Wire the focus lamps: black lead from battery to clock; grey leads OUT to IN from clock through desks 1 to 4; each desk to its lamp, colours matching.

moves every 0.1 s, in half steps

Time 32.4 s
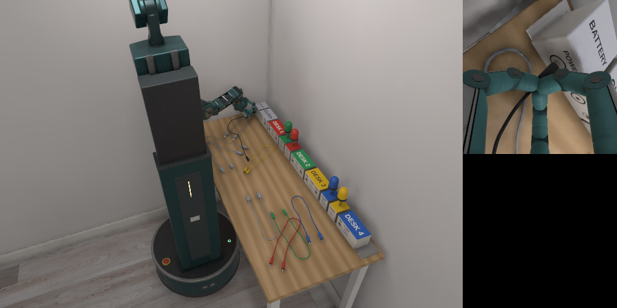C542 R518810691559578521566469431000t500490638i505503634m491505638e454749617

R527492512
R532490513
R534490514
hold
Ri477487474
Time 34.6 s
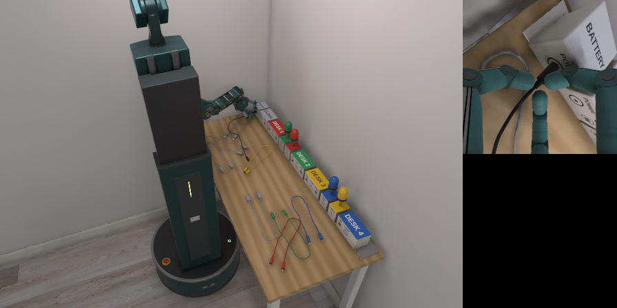C542 R519809692559578521565469431016t500484636i514508636m486508636e454749618

R496484499t500496500
R491474499
R489470491500506500500
R487474479501518504500
R485478459502530506500
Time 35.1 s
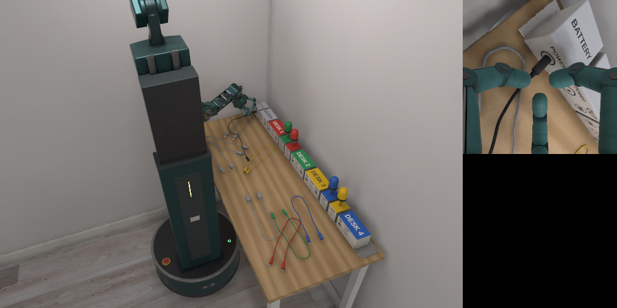C542 R517804689559578518562470427024t500479636i518510636m483510636e451751615

R483476436504540505500
R482478418504548507500
R479482404504554507500
R479490395504556505500
R479496391501556504500
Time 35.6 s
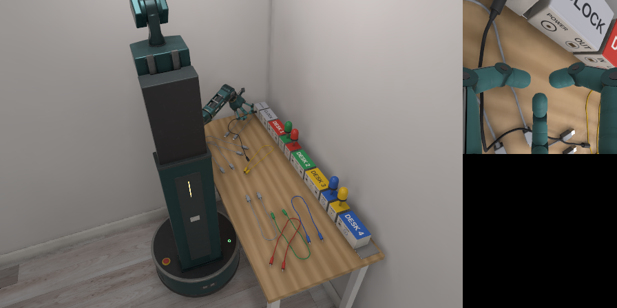C542 R512799667558581496527476407024t500479636i518510636m483510636e442760603

R481498389499556504500
R481502389499556504500
R480504387499558503500
R479506385497558503500
R479506385497560503500
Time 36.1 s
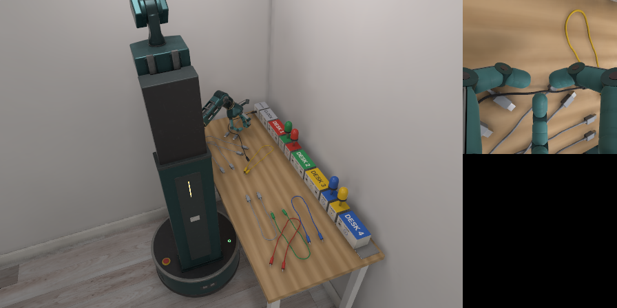C542 R507799640548583472484477404024t500479636i518510636m483510636e433765591

R481508384494562502500
R484510394494558502500
R489510407494552502500
R492510425494544502500
R497510446494536502500
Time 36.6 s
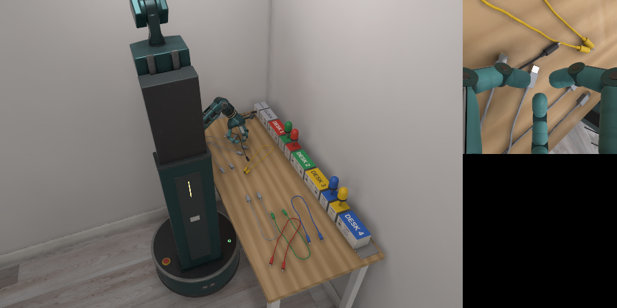C542 R502801610524583449437473427024t500479636i518510636m483510636e429766585

R500510468496524501500
R500504487
hold
hold
R507508489
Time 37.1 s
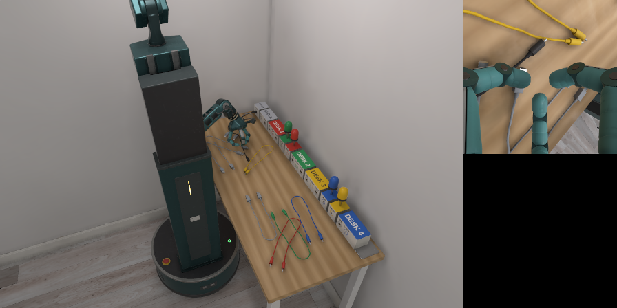C542 R502803606518582445430472434024t500479636i518510636m483510636e430766585

R519518479498498501500
R524530471496496499500
R526538470495494497500
R520546472495494497500
R515544481
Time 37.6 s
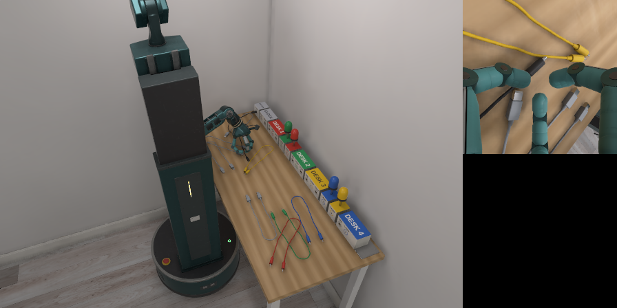C542 R507811599520580443432470433024t500479636i518510636m483510636e429766584

R509536489
R505524496
R502516499
R500512500
hold
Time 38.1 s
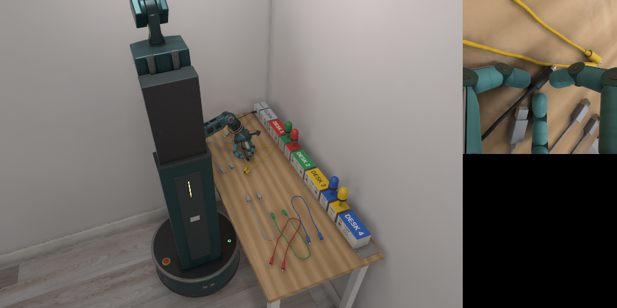C542 R509817598521580443432470433024t500479636i518510636m483510636e429766583

hold
hold
Rt500503500i498499500m501499501
Rt500505500i496498500m503498501
Rt500505500
Rt500504500i496498500m504498500
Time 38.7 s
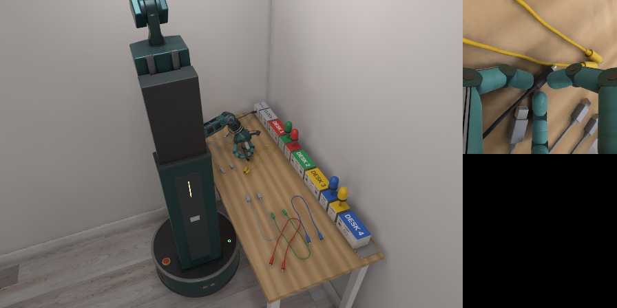C542 R509817598521580443433470433019t500483636i516509636m484509636e429766583

Rt500504500i496498500m504498500
Rt500504500i496498500m504498500
Rt500504500i496498500m504498500
Rt500499500i496497500m500500501
Rt500503497i495497496m506497496
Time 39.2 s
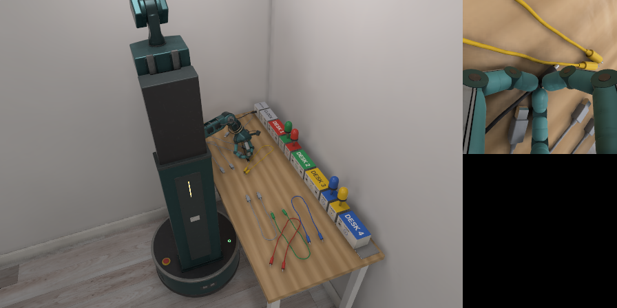C542 R509817598521580443433470433008t500488637i511506637m489506637e429766583

Rt500510492i487492488m514492488
Rt500508494i491495491m511494490
Rt500509495i492496495m512493491
Rt500509495m512493491
Rt500509494i492495495m513493490
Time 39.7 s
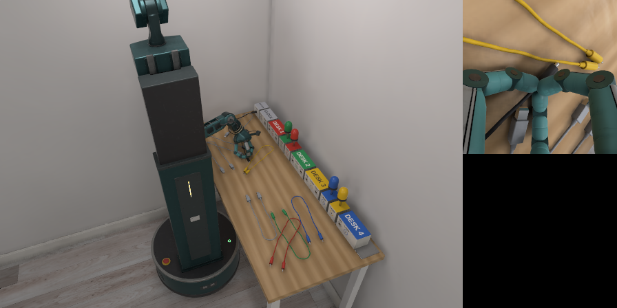C542 R509817598521580443432470433001t500490636i505503632m491505636e429766583

Rt500510493i491495494m514492489
R499498504t500511492i490494492m515491487
R497496509
R494492519t500513491i489493491m516491486
R492490526i488493490m517490485
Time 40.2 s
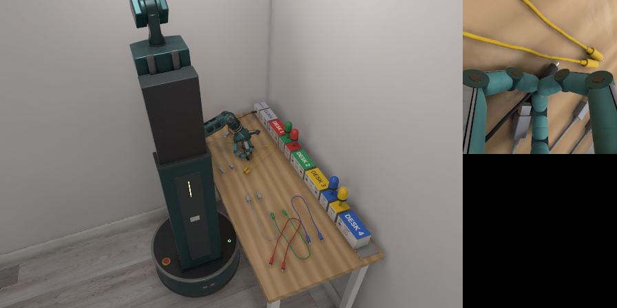C542 R508817600521580443432470433001t500490636i505503633m491505636e429766584

R490486528t500514490
R490482526i487492488m518489483
R492472521t500515489i486492488
R494464514t500515488i485492487m520489481
R498464507t500516488
